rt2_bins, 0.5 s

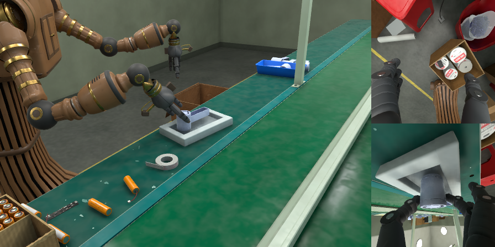R 659 -380 821, 62 16 -77, -25 97 0, 47, tips 0 -34 145, 23 78 145, 0 32 146, -23 78 145. L 699 236 811, 0 0 -100, 0 -100 0, 126, tips 0 76 145, 23 -74 147, 0 -74 147, -23 -74 147. Camera 548 -1466 1307, 10 90 -43, 99 -13 -5

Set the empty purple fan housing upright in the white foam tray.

0 127 130 120 128 128 128 152 128 119 129 128 128 128 128 141 130 128 128 128 128 128 128 128 128 128 0 128 128 128 128 128 128 128 128 128 128 128 128
